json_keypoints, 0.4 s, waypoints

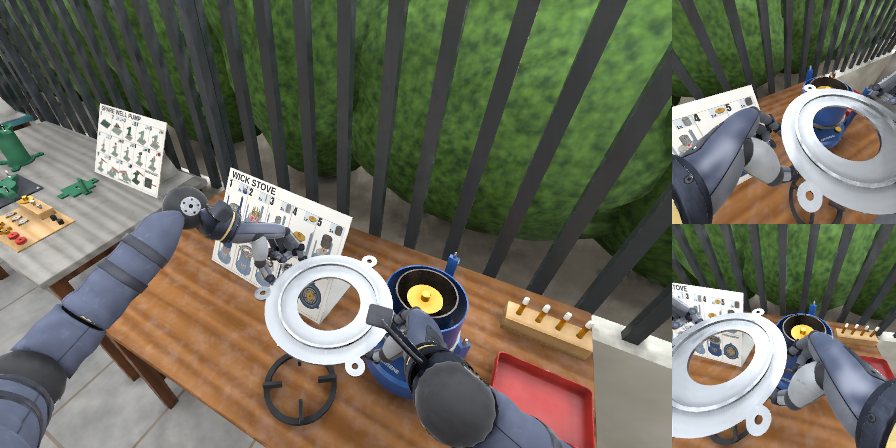R 430 34 275, 19 54 -82, 94 -34 0, 32, tips 14 15 124, 15 80 126, 6 44 75, -9 41 66, -21 39 59. L 518 233 274, -26 -51 -82, -88 47 0, 32, tips 15 -14 124, 15 -79 125, 6 -43 75, -10 -41 66, -21 -39 60. Base. Head 16 40. Camera 132 25 763, 73 22 -65, 28 -96 0
{"right": {"points": [406.6, -31.2, 373.0, 405.3, 42.3, 274.7, 454.4, 24.8, 274.7], "thumb": [14.4, 14.6, 124.2], "index": [14.5, 79.8, 126.2], "middle": [6.0, 43.8, 74.7], "ring": [-9.5, 40.6, 65.6], "little": [-21.5, 38.7, 59.1]}, "left": {"points": [549.6, 293.6, 372.9, 494.8, 245.0, 274.3, 540.9, 220.7, 274.4], "thumb": [14.8, -13.9, 124.3], "index": [15.3, -78.7, 125.1], "middle": [6.1, -43.4, 74.7], "ring": [-9.9, -40.6, 65.9], "little": [-20.9, -38.8, 59.7]}, "base": [0.0, 0.0, 0.000], "head": [0.286, 0.702]}

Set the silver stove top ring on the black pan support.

{"right": {"points": [382.9, 5.8, 315.7, 382.8, 78.5, 216.8, 430.5, 60.8, 216.9], "thumb": [17.4, 15.6, 124.2], "index": [15.4, 79.7, 125.3], "middle": [6.0, 43.8, 74.8], "ring": [-9.5, 40.6, 65.8], "little": [-21.4, 38.7, 59.1]}, "left": {"points": [525.0, 326.4, 316.8, 470.1, 279.5, 217.6, 515.2, 255.2, 217.4], "thumb": [16.4, -14.7, 124.3], "index": [15.4, -79.7, 125.1], "middle": [6.1, -43.4, 75.0], "ring": [-10.0, -39.8, 66.0], "little": [-21.0, -38.8, 59.2]}, "base": [0.8, 0.0, 0.000]}
